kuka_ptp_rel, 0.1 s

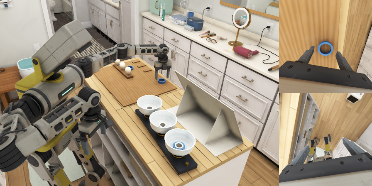R joints 110 46 -86 116 -69 100 -108, 360 -161 211, 0 0 -100, 0 -100 0, 110. L joints 86 80 -92 43 -86 86 -88, 344 697 51, 1 0 -100, 79 62 0, 72. Torso joints 431. Base. Camera 789 -708 881, -34 76 -55, 92 40 0

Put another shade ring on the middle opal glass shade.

L: PTP_REL {A1 -1.30, A2 -0.19, A3 -0.25, A4 -0.35, A5 0.99, A6 -1.19, A7 -0.28}
